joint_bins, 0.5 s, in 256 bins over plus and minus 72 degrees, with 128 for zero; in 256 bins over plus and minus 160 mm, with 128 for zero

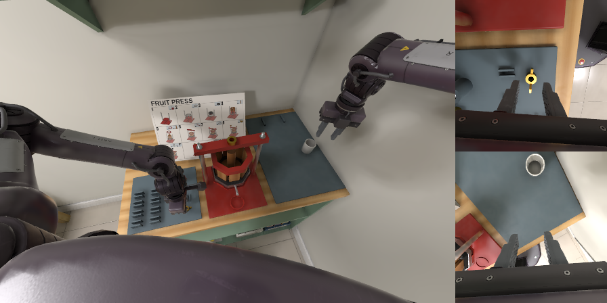R joints 115 29 -131 75 -68 28 -42, 589 -251 269, 0 0 -100, -8 -100 0, 40. L joints 83 56 -124 122 -56 -24 77, 306 223 63, 0 0 -100, -96 -29 0, 36. Torso joints 829. Base. Head 11 54. Camera 128 15 729, 57 11 -82, 19 -98 0

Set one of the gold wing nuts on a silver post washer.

128 128 128 128 128 128 128 92 120 124 127 119 136 126 123 83 128 128 128 128 128 128
